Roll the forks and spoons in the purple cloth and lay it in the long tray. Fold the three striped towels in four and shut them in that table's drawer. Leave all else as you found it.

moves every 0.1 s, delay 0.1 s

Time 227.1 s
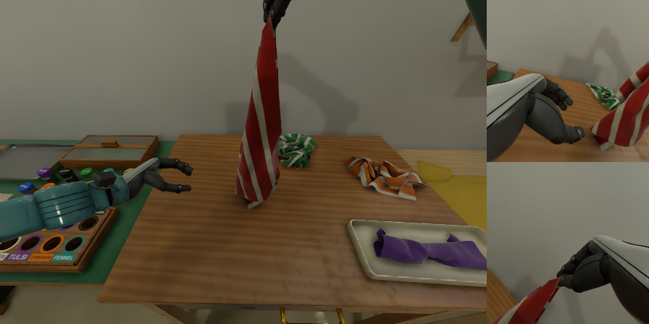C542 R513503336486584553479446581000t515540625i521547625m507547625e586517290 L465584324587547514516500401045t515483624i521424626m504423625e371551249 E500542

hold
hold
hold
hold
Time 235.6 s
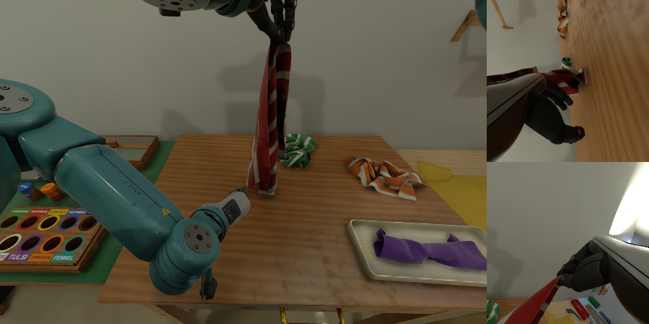C542 R519510344547574548552433553000t515541625i521548625m506546624e550490279 L489594311465570562418509444045t515483624i521424626m504423625e426529296 E500542

hold
B498500500
B488500499
B472501498
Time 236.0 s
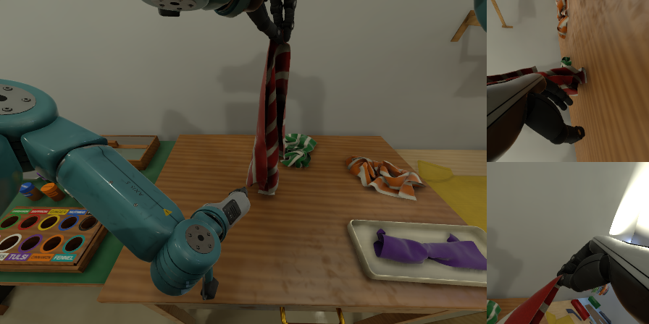C542 R519510344547574548552433553000t515541625i521548625m506546624e550490278 L489594311465570562418509444045t515483624i521424626m504423625e427529296 E500542

B458502498
B451503498
B452503497
B460503497
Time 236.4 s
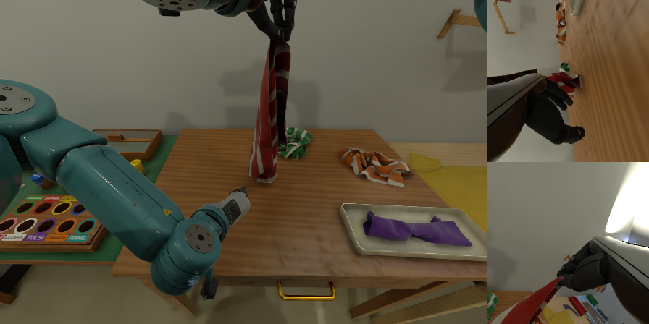C542 R519510344547574548552433553000t515541625i521548625m506546624e550490279 L489594311465570562418509444045t515483624i521424626m504423625e426529297 E500542

B475502499
B491500500
hold
R501502504
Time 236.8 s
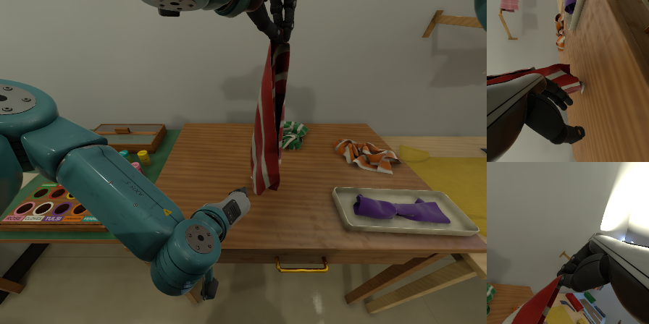C542 R519510344547574548552433553000t515541625i521548625m506546624e550491280 L489594311465570562418509444045t515483624i521424626m504423625e427529297 E500542

hold
hold
hold
hold
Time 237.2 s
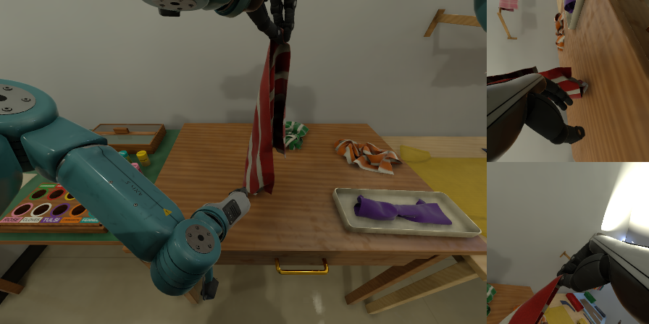C542 R519510345547574548552433553000t515541625i521548625m506546624e550490279 L489594311465570562418509444045t515483624i521424626m504423625e427529296 E500542

hold
hold
hold
hold
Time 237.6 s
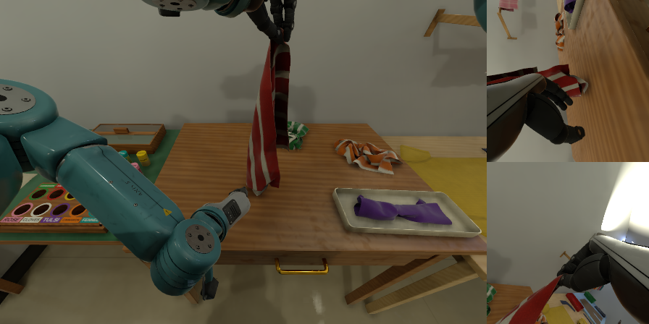C542 R519510345547574548552433553000t515541625i521548625m506546624e550490279 L489594311465570562418509444045t515483624i521424626m504423625e427529296 E500542

hold
hold
hold
hold
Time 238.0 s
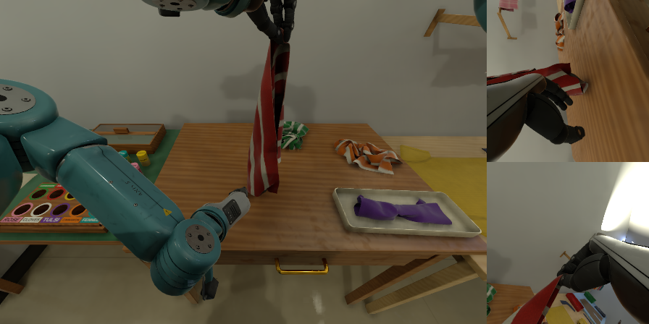C542 R519510345547574548552433553000t515541625i521548625m506546624e550490279 L489594311465570562418509444045t515483624i521424626m504423625e427529296 E500542

hold
hold
hold
hold
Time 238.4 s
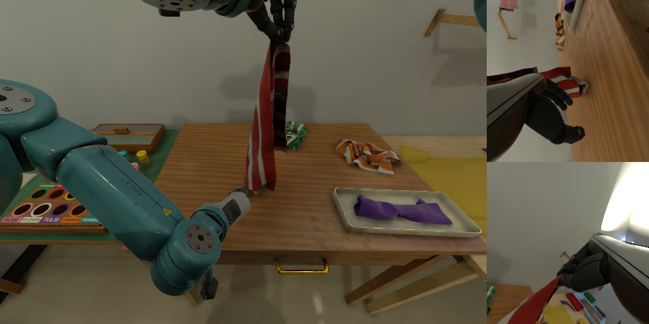C542 R519510345547574548552433553000t515541625i521548625m506546624e550490279 L489594311465570562418509444045t515483624i521424626m504423625e427529296 E500542

hold
hold
hold
hold
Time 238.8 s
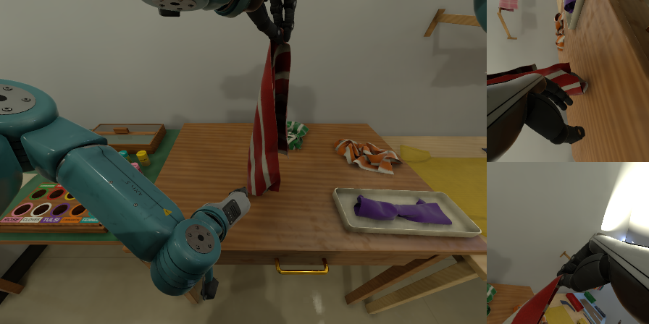C542 R519510345547574548552433553000t515541625i521548625m506546624e550490279 L489594311465570562418509444045t515483624i521424626m504423625e427529296 E500542

hold
hold
hold
hold
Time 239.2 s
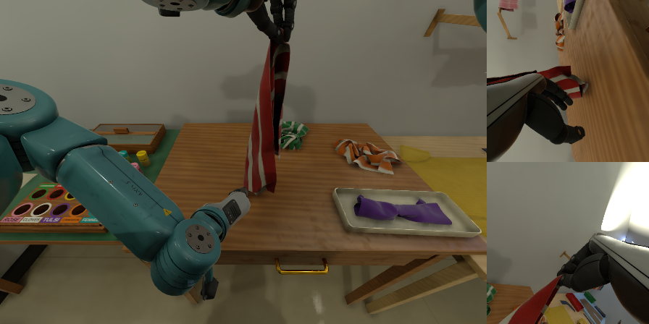C542 R519510345547574548552433553000t515541625i521548625m506546624e550490279 L489594311465570562418509444045t515483624i521424626m504423625e427529296 E500542

hold
hold
hold
hold
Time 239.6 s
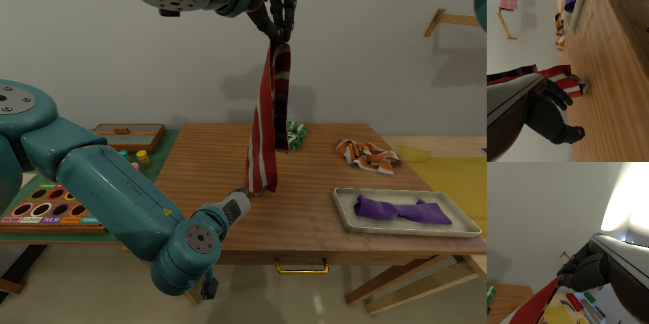C542 R519510345547574548552433553000t515541625i521548625m506546624e550490279 L489594311465570562418509444045t515483624i521424626m504423625e427529296 E500542

hold
hold
hold
hold
